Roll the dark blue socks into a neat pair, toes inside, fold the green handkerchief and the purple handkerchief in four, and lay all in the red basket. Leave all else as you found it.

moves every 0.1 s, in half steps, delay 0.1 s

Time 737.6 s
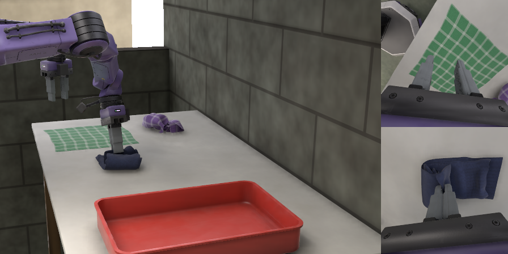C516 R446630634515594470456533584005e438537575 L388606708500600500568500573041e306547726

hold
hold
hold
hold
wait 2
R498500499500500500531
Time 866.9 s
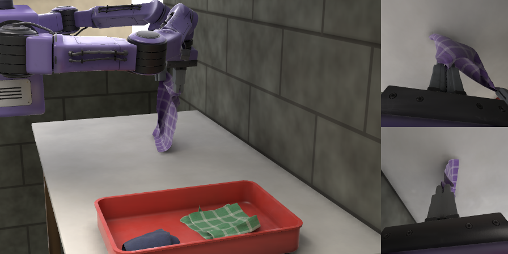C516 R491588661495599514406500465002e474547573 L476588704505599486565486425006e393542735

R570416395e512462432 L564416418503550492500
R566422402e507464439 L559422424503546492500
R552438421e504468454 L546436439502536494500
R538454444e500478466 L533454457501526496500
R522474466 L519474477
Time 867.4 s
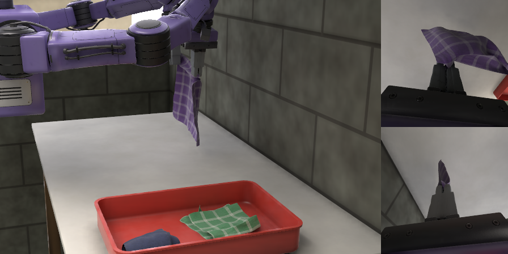C516 R505572642494599514406499466002e476539560 L488572689505599486537485408006e408536725

hold
R503496495498500499500 L503496500500502500500
hold
hold
R500500497
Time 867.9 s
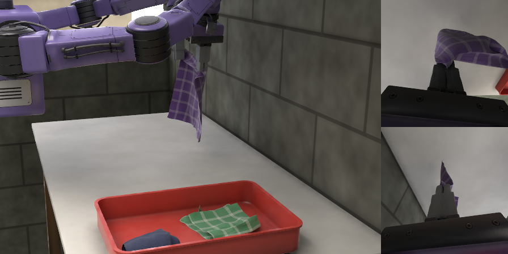C516 R507568638494599514406499466002e476538557 L490568686505599486530485406006e411535722

hold
hold
hold
hold
hold
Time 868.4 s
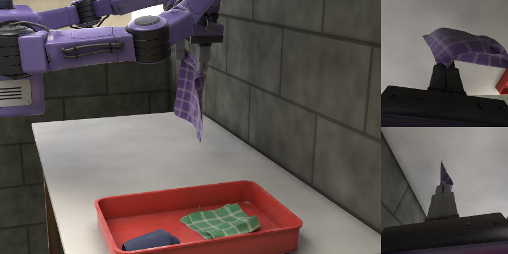C516 R507568638494599514406500466002e476538557 L490568685505599486530485406006e411535722

hold
hold
hold
hold
hold
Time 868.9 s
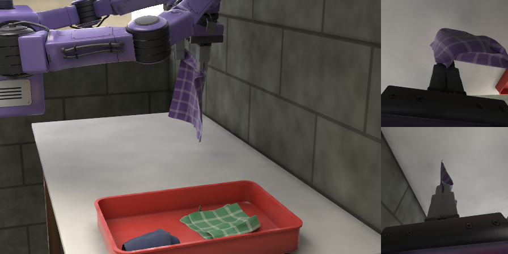C516 R507568638495599514406500466002e476538557 L490568685505599485530485406006e411535722

hold
hold
R498506499 L498506503
R492526497497500498500 L492528501504498501500
R482554494492500497500 L482554497509498501500
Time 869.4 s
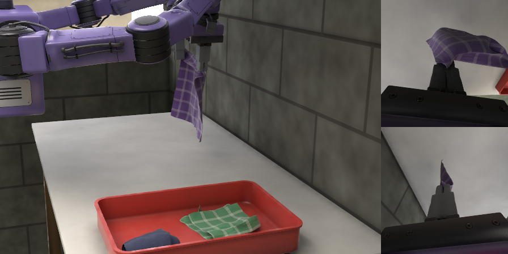C516 R507568638495599514406500466002e476538557 L490568685505599485530485406006e411535722

R462582488491500496500e503538472 L463582490510498500500
R442598481491500496500e504548461 L441598482511498498500
R424604472 L423606477509498494500
R412602469e496558440 L409604472507498490500
R404600466e493554441 L402602469507498487500e431548549
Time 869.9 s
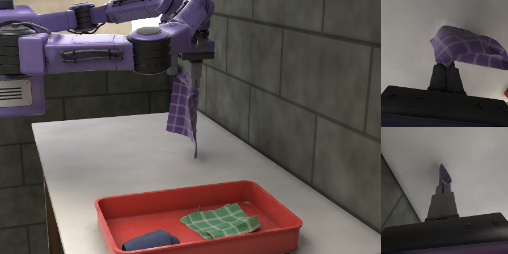C516 R500582636497599510406501467002e477544552 L484582683506599491530490405006e407540727

R400598465e491554444 L398600467505498486500e428550542
R400598465e488550447 L398600467505498486500e429550538
R400598465499500502500e485550452 L398598467505498486500e432546533
R398600464e483550456 L397596468e440542526
R398600464e482550460 L396596467502498494500
